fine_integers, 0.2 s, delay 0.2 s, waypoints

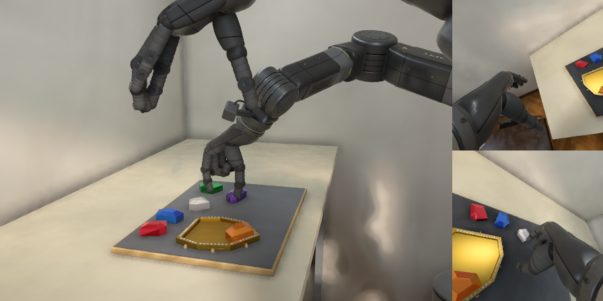R 608 -268 66, 0 1 -100, 86 -51 -1, 35, tips 15 12 125, 15 81 126, 6 43 74, -10 40 66, -22 39 60. L 585 68 277, 0 0 -100, -100 0 0, 96, tips 15 12 123, 21 -106 124, 4 -106 125, -13 -107 122, -28 -104 102. Camera 493 525 321, 13 -97 -22, -99 -13 -1
60843,-26794,6628,-27196,-15487,-117,3544,1501,1204,12464,1518,8147,12566,621,4349,7393,-988,4007,6632,-2162,3870,5975,58503,6848,27700,22215,-22192,-51,9600,1506,1198,12309,2107,-10566,12423,400,-10620,12530,-1252,-10689,12155,-2813,-10438,10221

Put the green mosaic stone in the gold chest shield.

63772,-34421,6563,-30893,-5623,-14,3621,1506,1187,12463,1522,8128,12566,623,4305,7376,-999,4028,6591,-2120,3915,5937,58488,6818,27720,22209,-22191,-40,9600,1507,1198,12309,2107,-10566,12423,400,-10620,12530,-1252,-10688,12155,-2813,-10438,10221
